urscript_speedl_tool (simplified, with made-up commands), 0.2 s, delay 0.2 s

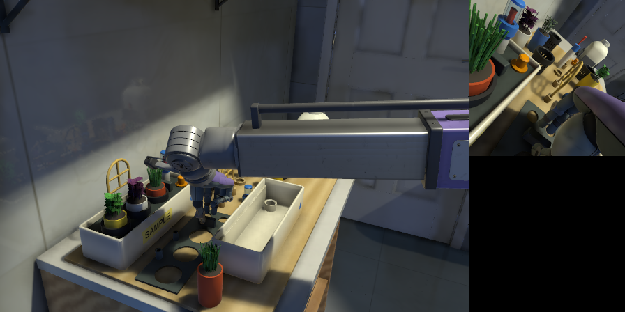R -47 472 742, 0 100 0, 39 0 92, 22, tips 15 29 122, 24 66 123, 6 66 123, -8 31 79, -18 32 71. Camera 519, 1 41 91, 100 -3 0

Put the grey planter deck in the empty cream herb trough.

speedl(in_tool([0.001, 0.000, 0.008, 0.00, 0.00, 0.00]), a=5)
rq_move(194)
set_thumb([0.000, 0.000, 0.000])
set_index([0.000, 0.000, 0.000])
set_middle([0.000, 0.000, 0.000])
set_ring([0.000, 0.000, 0.000])
set_little([0.000, 0.000, 0.000])
